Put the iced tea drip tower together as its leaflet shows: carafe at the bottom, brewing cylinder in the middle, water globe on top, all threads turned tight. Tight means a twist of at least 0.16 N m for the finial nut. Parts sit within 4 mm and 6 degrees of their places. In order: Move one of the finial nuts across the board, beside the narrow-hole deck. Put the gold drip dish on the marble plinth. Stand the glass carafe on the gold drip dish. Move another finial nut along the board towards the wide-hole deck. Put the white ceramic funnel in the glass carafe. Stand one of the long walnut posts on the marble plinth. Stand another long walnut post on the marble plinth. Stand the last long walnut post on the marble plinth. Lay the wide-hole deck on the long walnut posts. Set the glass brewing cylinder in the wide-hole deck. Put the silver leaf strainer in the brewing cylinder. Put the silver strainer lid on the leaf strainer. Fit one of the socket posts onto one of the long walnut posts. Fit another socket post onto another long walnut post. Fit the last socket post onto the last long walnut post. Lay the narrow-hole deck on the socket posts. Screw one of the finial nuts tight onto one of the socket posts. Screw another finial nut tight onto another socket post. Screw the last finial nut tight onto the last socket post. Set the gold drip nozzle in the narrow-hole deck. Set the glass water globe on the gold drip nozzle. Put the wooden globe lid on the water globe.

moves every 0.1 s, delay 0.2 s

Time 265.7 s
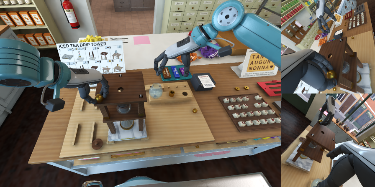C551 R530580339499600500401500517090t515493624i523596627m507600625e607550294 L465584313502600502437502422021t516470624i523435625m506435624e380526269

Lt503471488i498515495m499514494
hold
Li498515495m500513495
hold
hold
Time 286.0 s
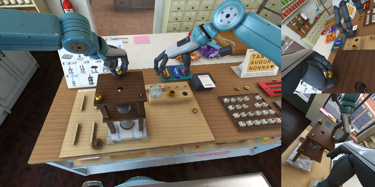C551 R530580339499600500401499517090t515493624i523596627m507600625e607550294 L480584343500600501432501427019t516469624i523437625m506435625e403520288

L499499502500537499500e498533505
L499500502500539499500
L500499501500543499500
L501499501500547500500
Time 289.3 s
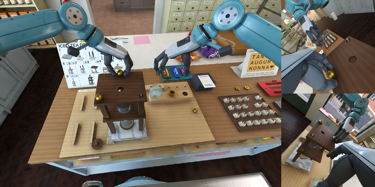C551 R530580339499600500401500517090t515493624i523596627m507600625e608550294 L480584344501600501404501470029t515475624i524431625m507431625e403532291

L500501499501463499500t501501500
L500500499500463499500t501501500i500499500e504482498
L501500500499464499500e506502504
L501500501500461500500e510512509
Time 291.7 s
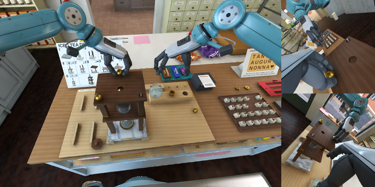C551 R530579339500600500401500517090t515493624i523596627m507600625e607550294 L480583344502600500400502506019t516470624i523436625m506436625e410537294

L501499500500542500500
L501500500500534501500
L500499501501531501500t498490497i500504499m500505499
L501499500501522502500t499495499i500502500m500502500
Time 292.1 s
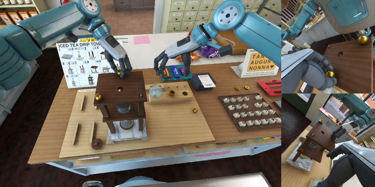C551 R530579339500600500401500517090t515493624i523596627m507600625e607550294 L480583344503600498423504564019t515470624i523436625m506436625e433538300

Lt501500500i499500500m500500499
L499499500500494502500t500501500i499499500m500499499
L498500501500480501500t500502500i500498500m500498500e459500498
L499500500500472501500t500502500i500498500m500498500
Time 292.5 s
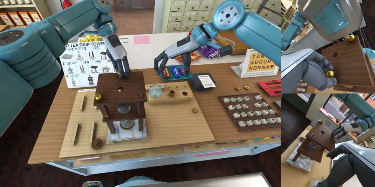C551 R530579339499600500401499517090t515493624i523596627m507600625e607550294 L480583344502600498434503575022t516472624i523435625m506435625e441538301

L499500499500468500500t500503500i500497500m500497500
L500500499500459500500i500498500
L499500499500450500500e440494481
L499500499501446500500t500502500i500499500m500499500
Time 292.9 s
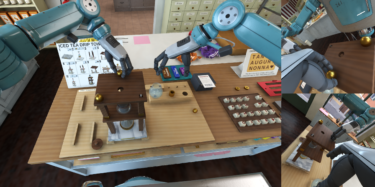C551 R530580339499600500401499517090t515493624i523596627m507600625e607550294 L480583344502600499406502535028t516475624i523432625m506432625e419539298

L500500499501447500500e461476480
L501500499500454499500i500498500m500499500e477468484
L500500499500460498500
L500499499501464499500
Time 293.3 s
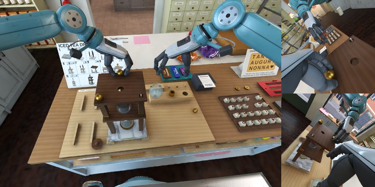C551 R530580339499600500401499517090t515493624i523596627m507600625e607550294 L480584344501600501407501462031t515476624i523431625m506431625e403529290

L500500499500465500500
L501500499500465500500e506491501
L501500500500464500500e506510506
L501500501500458499500
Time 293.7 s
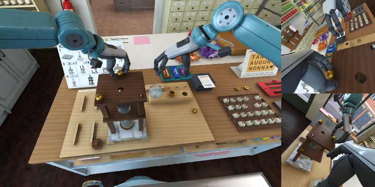C551 R530580339499600500401500517090t515493624i523596627m507600625e607550294 L480584343500600501439501421031t515476624i523430625m506430625e403519288

L501499501501451499500t500499500
L502499500501446500500t500495500i500504500m501504500
L502499500500445501500
L501500500500460501500t500496500i500504500
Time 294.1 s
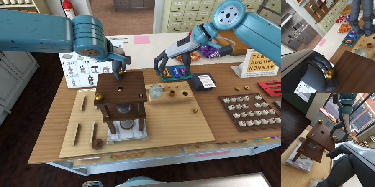C551 R530579339500600500401500517090t515493624i523596627m507600625e607550294 L480583343500600502503502400029t515475624i523431625m506431625e413520293

Lt499500500i501500500m500499500
L499501500500512501500t500497499i500501500m499501500
L499501500500537500500t500494498i500502499m499503499e468498489
L498501500500551500500t501493498i499503499m500504499
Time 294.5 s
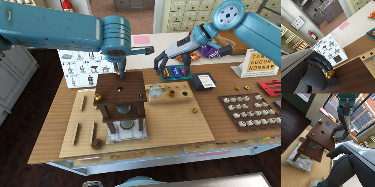C551 R530579339499600500401500517090t515493624i523596627m507600625e607550294 L481583343499600502530502405024t515472624i524434625m506432625e420521296

L498500499500555500500t500493498i500503499m500504499
Re500499500 L499500500500551500500t499492498i499504499m500505498e469505485
L499500501499544499500t499491498i499505499
L499499501499540499500t499490498
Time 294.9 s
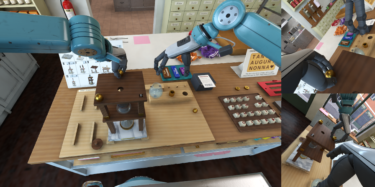C551 R530579339499600500401500517090t515493624i523596627m507600625e608550294 L480583343500600502457502410020t517469623i524435625m506434625e404522290

L499499501500539499500
L499500502500538499500m500505499e500515503
L500500502500538499500
L501499501500542500500
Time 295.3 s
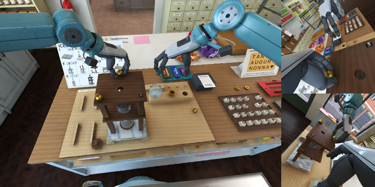C551 R530579339500600500401500517090t515493624i523596627m507600625e608550294 L480584344501600501411501454020t517469624i523435625m506434625e401528289

L501500501500546500500
L501500502500550499500
L501500501500553499500t498490497e552509521
L502499500500549500500
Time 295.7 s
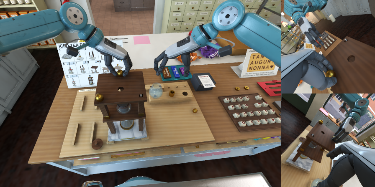C551 R530580339500600500401500517090t515493624i523596627m507600625e608550294 L480584344502600500401502512020t517469624i523435625m506434625e411537295

L502499501500539501500
L501500500499532501500
L501499500500529501500
L501499500500519501500
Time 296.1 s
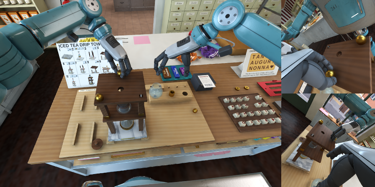C551 R530580339500600500401500517090t515493624i523596627m507600625e607550294 L480584344502600499425503566019t516469624i523435625m506434625e434538301

L501499499500508501500
hold
Lt497491497i500505499
L501499500
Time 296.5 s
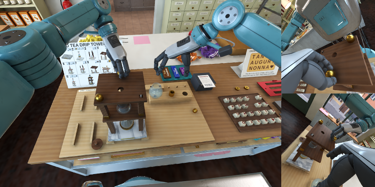C551 R530580339500600500401500517090t515493624i523596627m507600625e607550294 L480584344502600499438502578020t516469624i523435625m506434625e445537301

Lt498493498i500504499m500504498
L501499500500499500500t500497499i499501499m500502499
L500499500500497500500t501500500i499499500m500499500
L500500500500488500500t501501500i499498500m500499500
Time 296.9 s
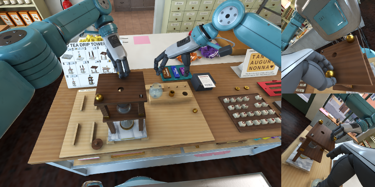C551 R530580339499600500401500517090t515493624i523596627m507600625e607550294 L480584344502600499437502578020t515470624i524435625m506434625e445537301

L500500500500477500500t501501500i500498500m500498500
L499500499500471500500t500502500i500497500m500497500e447500495
L499500499500466499500t500503500i500497500
L499500499500456499500i500498500
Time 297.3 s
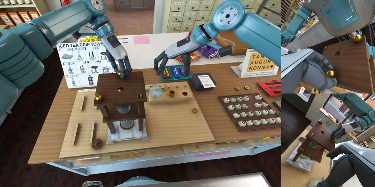C551 R530580339499600500401500517090t515493624i523596627m507600625e608550294 L480583344501600500418501557025t515472624i523432625m506432625e429538300

L499500499500448499500t500502500i501500500e443493481
L499500499500447499500t500502500
L500499499500449499500i500500501e467471481
L501499499500455499500t500502500i500499500
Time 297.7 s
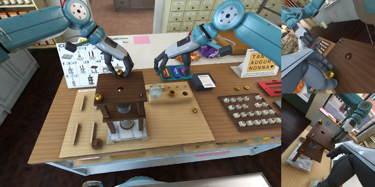C551 R530579339499600500401499517090t515493624i523596627m507600625e608550294 L480583344501600501400501491029t515475624i524431625m506430625e407534293

L500500499500462499500
L500500500500465499500
L500500500500465499500
L501500499500464500500e506491501
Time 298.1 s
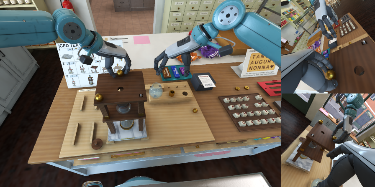C551 R530579339499600500401500517090t515493624i523596627m507600625e607550294 L480583343501600501423502436031t515476624i524430625m506430625e402521288

L501500499500463500500e507510507
L501500501500456500500
L501500501501449500500t500498500i500501500m500503500
L502499501501445500500t500496500i500504500m500505500
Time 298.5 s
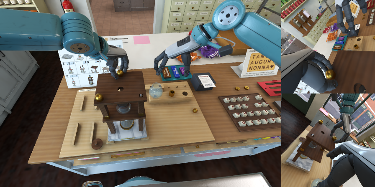C551 R530579339500600500401500517090t515493624i523596627m507600625e608550294 L480583343500600501470501405032t515476624i524430625m506430625e407520290

L501499501501448500500e545495515
L500500500500467501500t500497500i500504500m500504500
L500500499500490501500t500497501i500504501m500499500
L499501499500519500500t499500500i500499500m500501499
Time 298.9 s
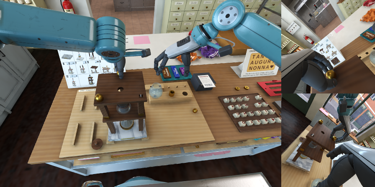C551 R530580339499600500401500517090t515493624i523596627m507600625e607550294 L480584344499600502536502407024t515473624i524434625m506434626e422519296

L499501500500543500500t500496499i499500500m500503499
L498501500499554500500t501493497i499502498m500505498e457504484
L499500500500555500500t501491498i499504499m500505499
L500499500500549499500t500492498i500505499m500505499e473504487
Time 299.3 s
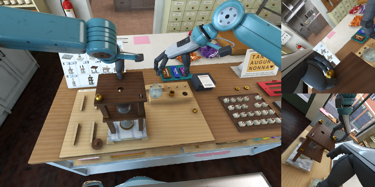C551 R530580339499600500401500517090t515493624i523596627m507600625e608550294 L480584343500600502488502401020t516470624i523434625m506436625e410520292

L500499500500542499500t500492498
L499499501500539499500t500490497i499507498m500506498
L499499501500538499500
L500499501500537500500e502518505
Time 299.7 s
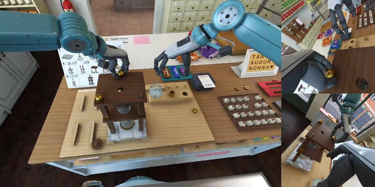C551 R530580339499600500401499517090t515493624i523596627m507600625e607550294 L480584343501600501430502429019t516470624i524435625m506437625e401523288

L500499501500538500500t499490497
L500499500500543500500
L500499500500547500500
L501499501501551500500e540515519
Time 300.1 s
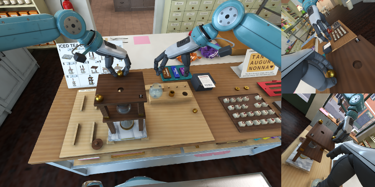C551 R530580339500600500401500517090t515493624i523596627m507600625e607550294 L480584344502600500401502488019t516470624i523435625m506437625e404533292

L501499500501553500500
L501499500500547500500
L501499500500537500500
L500499500501531501500
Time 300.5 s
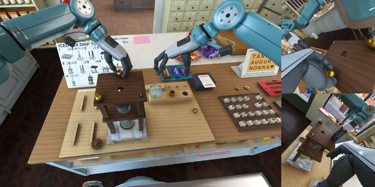C551 R530579339500600500401500517090t515493624i523596627m507600625e607550294 L480583344503600498416503555019t515470624i523435625m506437625e424538299

L500499500501527502500t500493498i500504499m500504498
L500499500500516502500t500498500i500501500m500501500
L500499500500502502500t500501500i500499500m500499500
L499499501501487502500t500501500i500498500m500498500e471497499
